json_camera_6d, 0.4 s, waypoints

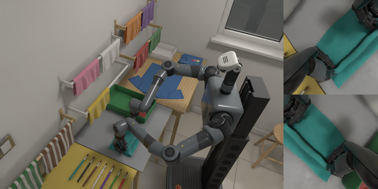R -31 241 1657, 52 72 46, -81 25 53, 1, tips 18 41 122, 25 59 125, 6 59 125, -13 54 121. L -107 354 1532, 45 82 34, 72 -11 -68, 0, tips 17 -44 121, 25 -59 125, 6 -54 123, -13 -54 121. Base. Camera 1346, 7 -73 -68
{"right": {"position": [-0.031, 0.241, 1.657], "rotation": [-0.270, 0.651, -0.710, -0.809, 0.247, 0.534], "gripper": 0.001, "thumb": [0.018, 0.041, 0.122], "index": [0.025, 0.059, 0.125], "middle": [0.006, 0.059, 0.125], "ring": [-0.013, 0.054, 0.121]}, "left": {"position": [-0.107, 0.354, 1.532], "rotation": [0.523, -0.560, 0.643, 0.721, -0.112, -0.684], "gripper": 0.000, "thumb": [0.017, -0.044, 0.121], "index": [0.025, -0.059, 0.125], "middle": [0.006, -0.054, 0.123], "ring": [-0.013, -0.054, 0.121]}, "base": [0.000, 0.000, 0.000]}

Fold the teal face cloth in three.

{"right": {"position": [-0.038, 0.232, 1.655], "rotation": [-0.270, 0.651, -0.709, -0.841, 0.199, 0.503], "gripper": 0.019, "thumb": [0.017, 0.027, 0.123], "index": [0.025, 0.066, 0.125], "middle": [0.006, 0.066, 0.124], "ring": [-0.015, 0.066, 0.121]}, "left": {"position": [-0.114, 0.346, 1.529], "rotation": [0.526, -0.560, 0.640, 0.747, -0.054, -0.662], "gripper": 0.017, "thumb": [0.017, -0.028, 0.124], "index": [0.025, -0.065, 0.124], "middle": [0.006, -0.065, 0.124], "ring": [-0.014, -0.064, 0.121]}, "base": [0.000, 0.000, 0.000]}
